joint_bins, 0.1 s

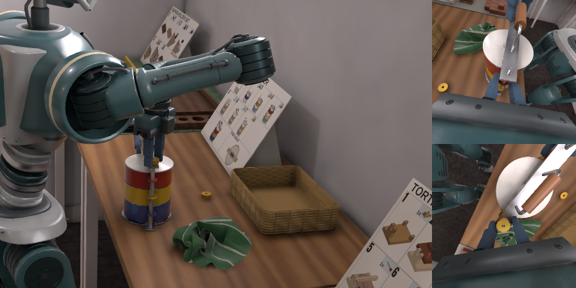R joints 110 28 -111 135 -85 70 166, 277 -79 1040, 1 0 -100, 89 45 1, 34. L joints 62 51 -80 111 115 -59 -69, 340 64 992, -30 -70 -64, -92 40 0, 21. Torso joints 483. Base. Camera -531 -1379 1668, 57 74 -35, 81 -58 8

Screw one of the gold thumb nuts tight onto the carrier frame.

127 129 129 128 127 129 105 93 128 128 128 128 128 128 128 28 128 128 128 128
